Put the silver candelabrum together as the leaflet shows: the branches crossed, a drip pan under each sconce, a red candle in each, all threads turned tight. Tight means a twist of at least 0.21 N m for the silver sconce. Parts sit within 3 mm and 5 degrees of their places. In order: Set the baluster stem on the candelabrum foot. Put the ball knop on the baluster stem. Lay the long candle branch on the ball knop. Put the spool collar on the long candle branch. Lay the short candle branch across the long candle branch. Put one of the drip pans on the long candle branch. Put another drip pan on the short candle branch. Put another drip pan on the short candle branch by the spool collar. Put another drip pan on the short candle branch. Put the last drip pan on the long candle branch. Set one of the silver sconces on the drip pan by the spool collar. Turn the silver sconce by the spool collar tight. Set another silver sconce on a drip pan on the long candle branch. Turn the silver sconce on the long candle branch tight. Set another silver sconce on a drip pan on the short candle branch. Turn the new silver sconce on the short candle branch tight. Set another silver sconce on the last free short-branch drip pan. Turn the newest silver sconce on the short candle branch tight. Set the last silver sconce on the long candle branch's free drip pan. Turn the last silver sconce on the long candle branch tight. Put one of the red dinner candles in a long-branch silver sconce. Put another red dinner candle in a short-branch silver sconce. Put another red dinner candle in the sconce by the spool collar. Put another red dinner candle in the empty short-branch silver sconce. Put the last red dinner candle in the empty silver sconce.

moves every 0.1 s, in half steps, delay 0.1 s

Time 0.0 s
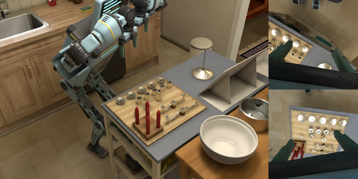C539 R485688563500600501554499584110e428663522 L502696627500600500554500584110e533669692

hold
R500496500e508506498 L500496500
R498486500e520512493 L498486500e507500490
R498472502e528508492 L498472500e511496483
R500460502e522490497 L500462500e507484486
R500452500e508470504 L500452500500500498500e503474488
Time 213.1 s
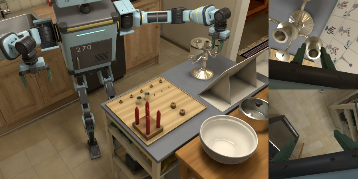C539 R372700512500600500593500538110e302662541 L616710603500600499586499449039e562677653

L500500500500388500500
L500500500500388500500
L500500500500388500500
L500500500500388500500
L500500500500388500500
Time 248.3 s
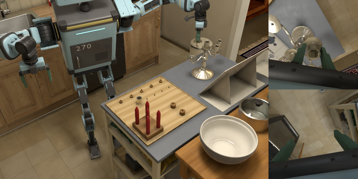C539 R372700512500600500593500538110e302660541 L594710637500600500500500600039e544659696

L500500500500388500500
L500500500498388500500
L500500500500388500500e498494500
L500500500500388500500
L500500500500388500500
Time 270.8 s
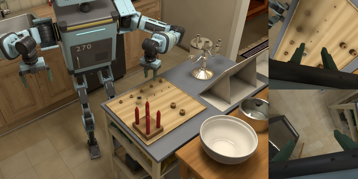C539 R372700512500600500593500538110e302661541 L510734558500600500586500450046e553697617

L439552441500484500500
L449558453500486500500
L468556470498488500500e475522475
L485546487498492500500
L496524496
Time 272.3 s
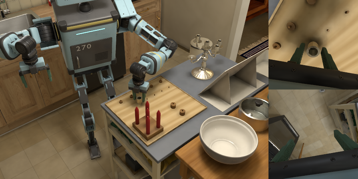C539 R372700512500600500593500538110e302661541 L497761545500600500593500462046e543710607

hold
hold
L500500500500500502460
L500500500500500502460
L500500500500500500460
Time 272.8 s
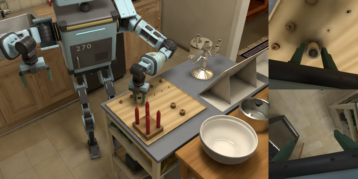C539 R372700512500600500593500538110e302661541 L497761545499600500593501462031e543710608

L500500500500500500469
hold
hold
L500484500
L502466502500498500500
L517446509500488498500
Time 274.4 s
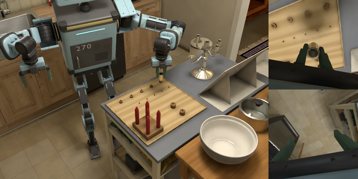C539 R372700512500600500593500538110e302661541 L534731569500600499598500518029e560690641

L581458551500468500500
L581458551500468500500
L581460551502468500500
L581460551502468500500
L581458551500470500500
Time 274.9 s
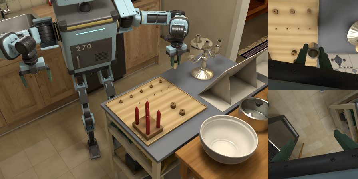C539 R372700512500600500593500538110e302661541 L556720583499600500589501546029e561681659

L581460553500470498500
L581464553500468498500
L579472552500468500500
L573484546500472500500
L554504533502480500500
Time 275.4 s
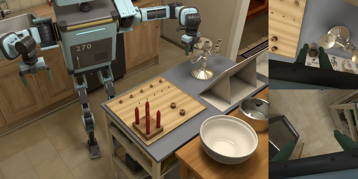C539 R372700512500600500593500538110e302661541 L577712597499600499572501569029e558674670

L531518520502486498500
L515518511500492498500
L504506504
hold
hold
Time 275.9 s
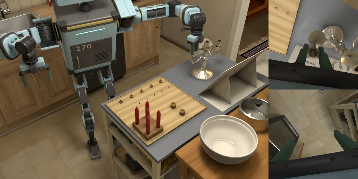C539 R372700512500600500593500538110e302661541 L582714600500600499567500574029e558673672

hold
L498502502
L496504508
L497506510
L497506510
L497506510
L499506510
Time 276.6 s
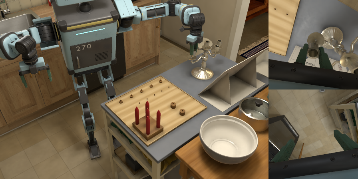C539 R372700512500600500593500538110e302661541 L581716602500600499567500574029e557671675

L499506510
L496506508
L498508506
L500510502
L500510502
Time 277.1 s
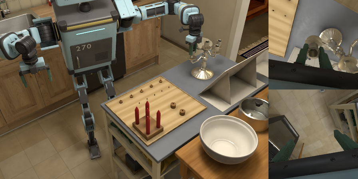C539 R372700512500600500593500538110e302661541 L580718604500600499567501574029e556670677

L500510500
L500514500
hold
hold
hold
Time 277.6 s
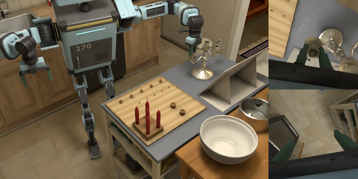C539 R372700512500600500593500538110e302661541 L580720604500600499567500574029e556670677

L500504498500546502500
L500504498500592500500
L500504498500610500500
L500504498500612500500
L500504498500614500500
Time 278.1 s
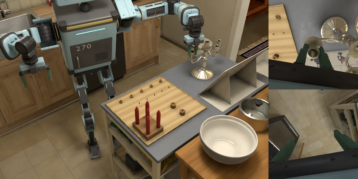C539 R372700512500600500593500538110e302661541 L580720604500600499600500510029e556670677

L500504498500614500500
L500504498500614500500e504508498
L500504498500614500500
L500504498500614500500
L500504498500614500500
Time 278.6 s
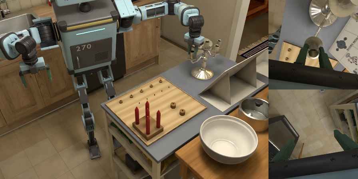C539 R372700512500600500593500538110e302661541 L580720604500600499558500419029e556671677

L500504498500614500500
L500504498500614500500
L500504498500614500500
L500504498500614500500
L500504498500614500500
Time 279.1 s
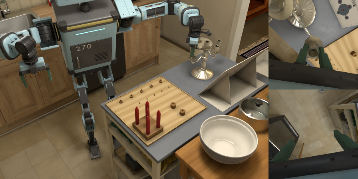C539 R372700512500600500593500538110e302661541 L580720604500600500459500409029e556671677

L500504498500610500500
L500504498500586500500
L500504498500556500500
L500504498500528500500
hold
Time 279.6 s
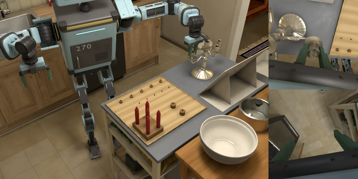C539 R372700512500600500593500538110e302661541 L580720604500600500412500453029e556670677

hold
L500500500
hold
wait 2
L500500500500500500510
hold
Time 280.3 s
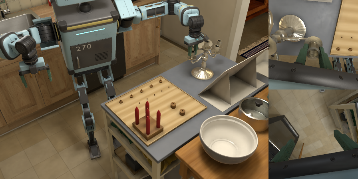C539 R372700512500600500593500538110e302661541 L580720604500600500411500454031e556670677

hold
hold
L500500500500496500500
L500502498500464500500
L500504498500420500500
L500504500500394500500
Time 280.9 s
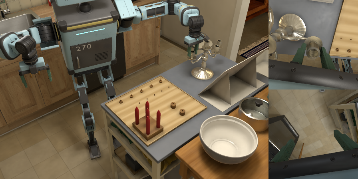C539 R372700512500600500593500538110e302661541 L580720604500600500422500438039e556670677

L500500500500390500500
L500500500500388500500
L500500500500388500500
L500500500500388500500
L500500500500388500500
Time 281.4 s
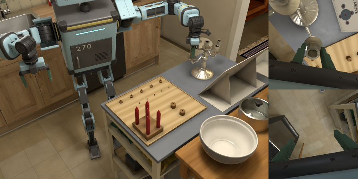C539 R372700512500600500593500538110e302661541 L581720604500600499513499401039e556670677

L500500500500388500500
L500500500500388500500
L500500500500388500500
L500500500500388500500
L500500500500388500500
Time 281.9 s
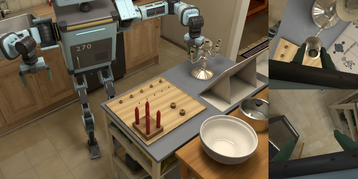C539 R372700512500600500593500538110e302661541 L581720604500600499592500462039e556669677

L500500500500388500500
L500500500500388502500
L500500500500388502500e502508500
L500500500500388500500
L500498500500388500500
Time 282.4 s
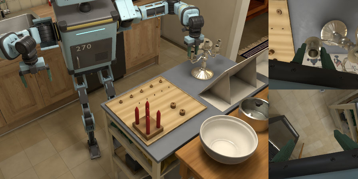C539 R372700512500600500593500538110e302661541 L581720604500600499580501561039e556670677

L498500502500388500500
L500500500500388500500
L500500500500388500500
L500500500500388500500
L500500500500388500500
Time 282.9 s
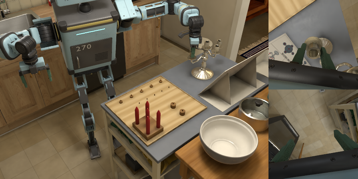C539 R372700512500600500593500538110e302661541 L580720604500600499488500599039e556670677

L500500500500388500500
L500500500500388500500
L500500500500388500500
L500500500500396500500
L500500500500406500500
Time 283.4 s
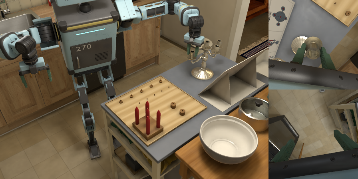C539 R372700512500600500593500538110e302661541 L580720604500600500408500540039e556669677

L500500500500438500500
L500500500500476500500
hold
L500500500500500500461
hold
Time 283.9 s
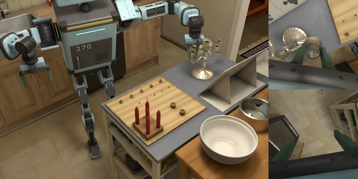C539 R372700512500600500593500538110e302661541 L580720604500600500400500505039e556669677

hold
hold
L500500500500504500500
L500500500500538500500
L500500500500582500500
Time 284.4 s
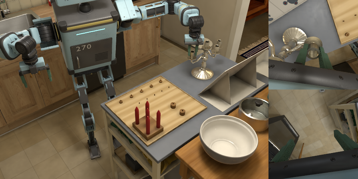C539 R372700512500600500593500538110e302661541 L580720604500600500400500509029e556669677

L500500500500606500500
L500500500500610500500
L500500500500612500500e502506500
L500500500500612500500
L500500500500612500500
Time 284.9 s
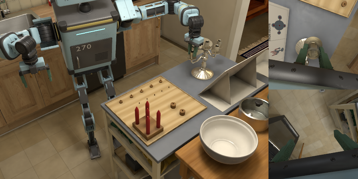C539 R372700512500600500593500538110e302661541 L580720604500600500451500587029e556670677

L500500500500612500500
L500500498500614500500
L500500498500614500500
L500500498500612500500
L500500498500612500500
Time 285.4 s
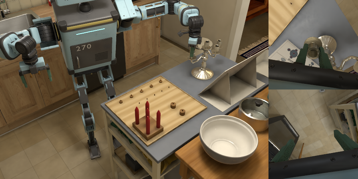C539 R372700512500600500593500538110e302661541 L580720604500600499551501586029e556670677

L500500498500612500500
L500500498500612500500
L500500498500612500500
L500500498500612500500
L500500498500614500500
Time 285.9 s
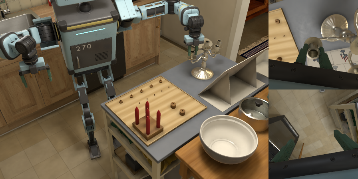C539 R372700512500600500593500538110e302661541 L580720604500600499600500499029e556669677

L500500498500612500500
L500500498500612500500
L500500498500614500500e502508500
L500502498500612500500
L498500498500612500500
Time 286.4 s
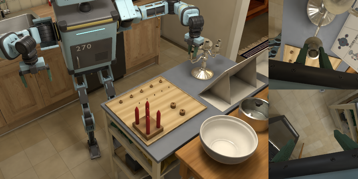C539 R372700512500600500593500538110e302661541 L581720604500600499549500413029e556670677

L498502498500612500500
L498502498500612500500
L498502498500612500500
L498502498500612500500
L498502500500608500500
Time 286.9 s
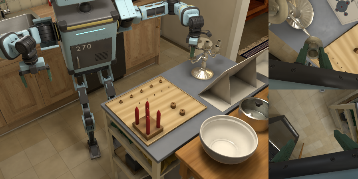C539 R372700512500600500593500538110e302661541 L581720604500600500451500413029e556670677

L498502500500598500500
L500502500500564500500
hold
L500502500500504500500
hold
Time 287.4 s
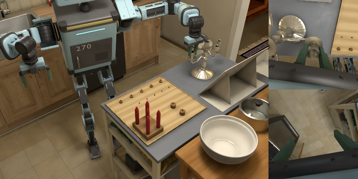C539 R372700512500600500593500538110e302661541 L581720604500600500411500455029e556670677

L500502500500500500510
hold
hold
hold
L500498500500496500500
